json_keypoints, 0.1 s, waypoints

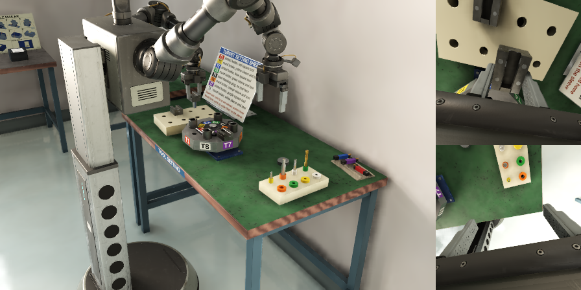R 384 -424 353, 0 0 -100, 0 -100 0, 110. L 465 248 154, 1 0 -100, 100 -7 1, 45. Base. Camera -513 -1501 889, 48 75 -45, 84 -54 0
{"right": {"points": [384.4, -423.4, 472.7, 384.3, -358.6, 352.6, 384.3, -488.6, 352.9]}, "left": {"points": [464.8, 248.5, 274.5, 497.9, 245.8, 154.7, 433.0, 250.4, 154.3]}, "base": [0.0, 0.0, 0.000]}

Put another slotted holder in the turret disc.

{"right": {"points": [384.7, -424.1, 472.6, 384.7, -359.1, 352.6, 384.7, -489.1, 352.6]}, "left": {"points": [450.3, 204.9, 286.9, 478.0, 201.8, 167.0, 423.2, 207.2, 166.9]}, "base": [0.0, 0.0, 0.001]}
